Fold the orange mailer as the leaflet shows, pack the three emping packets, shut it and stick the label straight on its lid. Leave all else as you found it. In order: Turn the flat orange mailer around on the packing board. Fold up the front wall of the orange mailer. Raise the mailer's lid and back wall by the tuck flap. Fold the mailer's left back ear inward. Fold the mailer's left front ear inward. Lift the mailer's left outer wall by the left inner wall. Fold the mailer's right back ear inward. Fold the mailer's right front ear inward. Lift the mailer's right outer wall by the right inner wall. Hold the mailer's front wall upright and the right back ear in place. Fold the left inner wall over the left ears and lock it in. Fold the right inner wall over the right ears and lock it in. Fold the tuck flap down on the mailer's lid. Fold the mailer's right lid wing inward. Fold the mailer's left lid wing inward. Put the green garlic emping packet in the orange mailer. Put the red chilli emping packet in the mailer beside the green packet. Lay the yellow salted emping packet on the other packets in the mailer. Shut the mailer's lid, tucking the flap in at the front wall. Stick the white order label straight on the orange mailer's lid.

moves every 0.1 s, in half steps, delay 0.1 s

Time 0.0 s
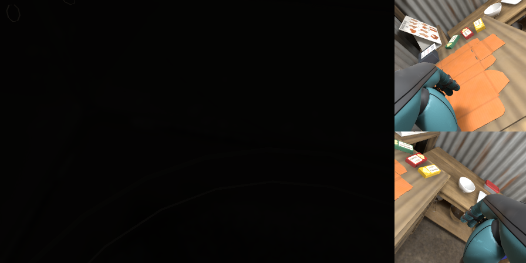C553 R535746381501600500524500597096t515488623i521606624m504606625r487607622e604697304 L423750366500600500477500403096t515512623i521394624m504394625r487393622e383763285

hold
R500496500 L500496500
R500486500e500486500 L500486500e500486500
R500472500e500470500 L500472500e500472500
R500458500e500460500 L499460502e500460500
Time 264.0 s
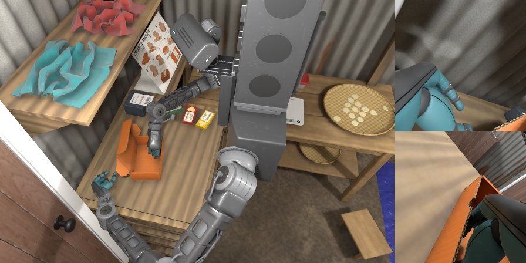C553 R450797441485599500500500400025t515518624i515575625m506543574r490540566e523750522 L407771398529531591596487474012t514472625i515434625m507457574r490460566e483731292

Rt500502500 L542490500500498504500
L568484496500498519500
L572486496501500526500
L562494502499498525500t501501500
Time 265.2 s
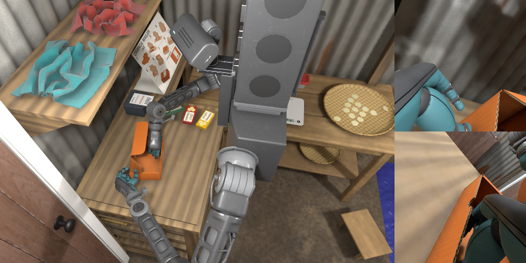C553 R450797441485599500500500400026t515518624i515575625m506543574r490540566e523750522 L429769401512536593598511483012t515472624i515434625m507457574r490460566e501735284

hold
Ri499504501
Lt501505501
Rt501502501
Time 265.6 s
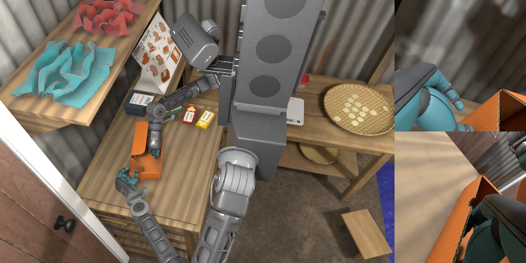C553 R450797441485599499500499400026t515518624i515575625m506543574r490540566e523750522 L429769401512536592598512483014t516474625i515434625m507457574r490460566e501735284

hold
Lt500503500
L500498512499512497500
R502528501t501501500 L495496525499524495500
L482490531497530489500
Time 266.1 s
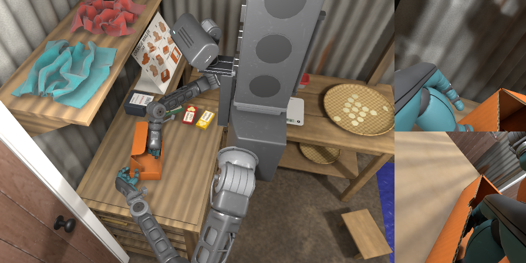C553 R450797441485599500500500400025t515519625i515575626m506543574r490540566e523750522 L429769403518536592597511477014t515475624i515434625m507457574r490460566e496734285

Ri499505500 L476490528499528483500t501501501
L478492522499504483500t502499500
L489498519498472485500
Rt500501500 L499498513498458487500t502496500
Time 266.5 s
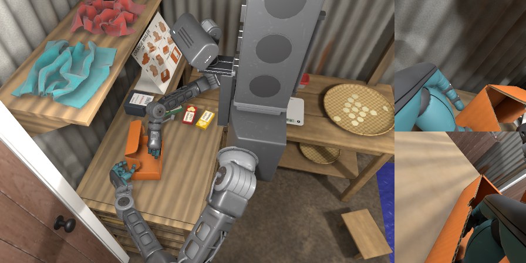C553 R450797441485599500500500400025t515519625i515575625m506543574r490540566e523750522 L425767408532534588594501465018t514478625i515434625m507457574r490460566e488731289

L501496505500460493500t502496500
L502498501499464495500t503496500
Rt500501500i499505501 L502500501498466496500t503496500
L503502502498466496500t503496499
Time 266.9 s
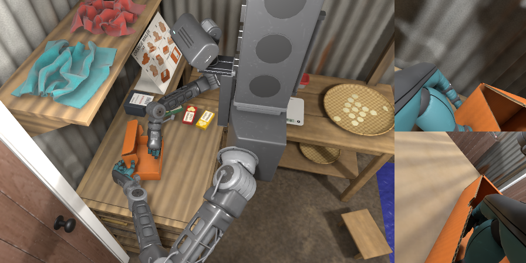C553 R450797441485599500500500400025t515519624i515575625m506543574r490540566e523750522 L424767410507534594600494495014t514474625i515434625m507457574r490460566e480717288

L505500508496456495500
L505500512494442494500
L505502515494432494500e466550557
L505502515491428495500e465572579
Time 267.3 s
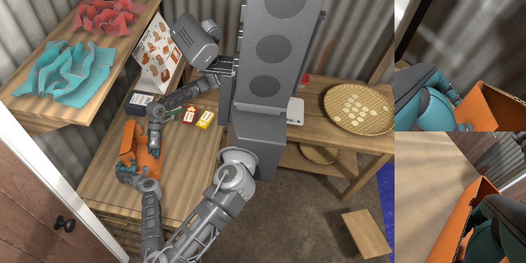C553 R450797441485599500500500400025t515519624i515575625m506543574r490540566e523750522 L423767411475536590595492529011t515471624i515434625m507457574r490460566e474721295

L505502515490428497500t502500500e461576598
L503502514491432499500t502501501e471582608
L503502511494446499500t501501501e491578593
L504502505497470498500t501501501
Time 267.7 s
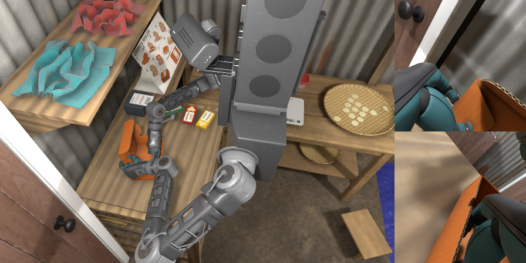C553 R450797441485599499500500400025t515519624i515575625m506543574r490540566e523750522 L422767413441541570574493567011t516471624i515433626m507457574r490460566e469732309

Lt500501500
Lt500501500i500502500
L501502498500498500500
L498502496502510501500t499501500e512500479
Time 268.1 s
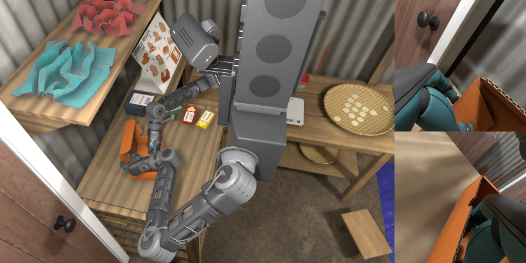C553 R450797441485599499500499400025t515519624i515575625m506543574r490540566e523750522 L422767414433542561564493576013t516473625i515433626m507457574r490460566e469738316

L494502494503538502500i499502499e530482434
Rt500500501 L490500489505560503500
Ri500504500 L493500484506570501500i500499500
Rt500499500 L494500483507572500500t499499499i500499500e530420411
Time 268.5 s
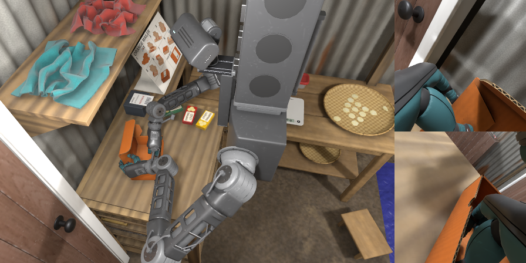C553 R450797442485599499500499400025t515519624i515575626m506543574r490540566e523750522 L422767414448539576580492559013t516474625i515435625m507457574r490460566e474734304

Rt500499500 L494500483507574500500e518414431
L491498483507568500500t499497499e508426456
Ri500504501 L492500486504554500500e504456477
Ri500503501 L494502490503540499500e506486490
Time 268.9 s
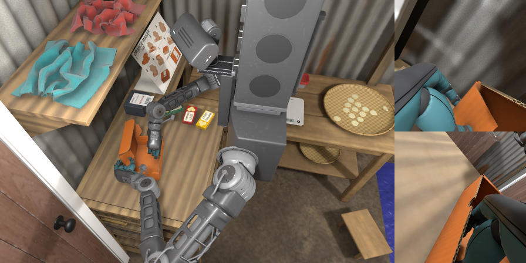C553 R450797441485599500500500400026t515519624i515575625m506543574r490540566e523750522 L422766411497534594599491507014t514474624i515434625m507457574r490460566e478716289

Rt500504500i500496500m500500499 L494502494503536499500t501497500e510510494
Rt500509499i501491499m501500497r500500497 L491502495503534499500
L491502495503534499500
Ri501492499m500500497r500500497 L492504490503538499500
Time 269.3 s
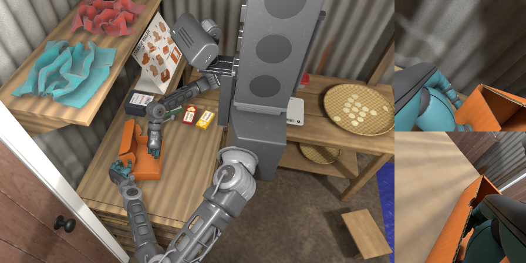C553 R450797441485599500500500400026t515518624i515575625m506543573r490540565e523750522 L421767410519533593598491484013t515473624i515434625m507457574r490460566e480720289

Rt500508499i501493499m500500497r500500497 L489504487504544500500
Rt500507500i501494500m500500497 L490500482504538500500
Rt500506500i501496500m500500497r500500497 L492498479504526500500
Rt500505500r500501498 L490502473502514501500t500501500
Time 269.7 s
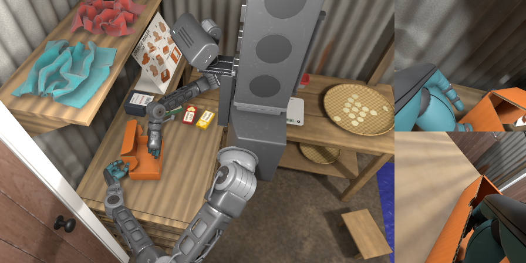C553 R450797441485599500500500400025t515519624i515574625m506543569r490540561e523750522 L420767407546530584589491455011t515471624i515434625m507457574r490460566e482732294

Rt500504500i501498500m500501499r500501499 L483504469500506500500
Rt500503500m500501501r500501501 L485502475
Ri500499500m500500502r500500502
Rt500502500m500500503r500499503
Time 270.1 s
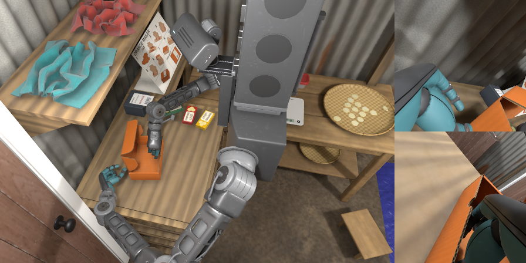C553 R450797441485599500500500400025t515518624i515574625m506544568r490542560e523750522 L417767401549530582587492451012t515472624i515434625m507457574r490460566e482732294

hold
Ri501500500m500500502r500500502
R505516503m500500502r500500502 L503502490499508506500
R505498503i500499500 L508506479494524518500
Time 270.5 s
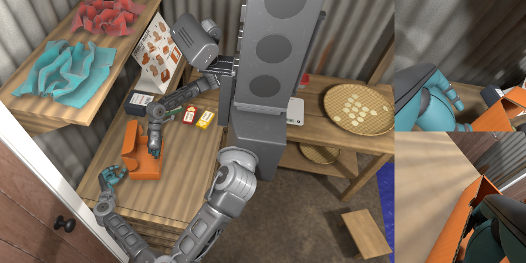C553 R450797441485599500500500400025t515519624i515574625m506544571r490541563e523750522 L417767401550530581586492450012t515472624i515434625m507457574r490460566e482732294

R506470501t500505500i501496500m500500499r500500499 L514508469491536527500
R504434500i501495500m500500498 L516508465487544534500
R510408515t500497500i500502500m500500502r500500503 L518508462487548537500
R517400538m500500504 L519510460487548537500
